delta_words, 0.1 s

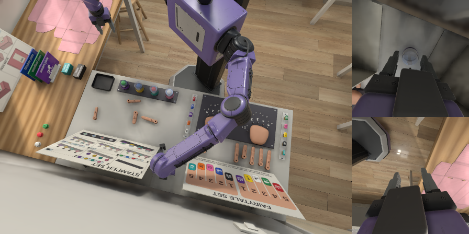R -395 853 754, 0 100 0, -99 0 -17, 58. L -72 949 16, -1 100 -8, -100 0 10, 60. Base. Camera 984, -2 96 29, 100 3 0

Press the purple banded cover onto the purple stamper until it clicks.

R right 0 L down 10 tipaway 0 B500500500
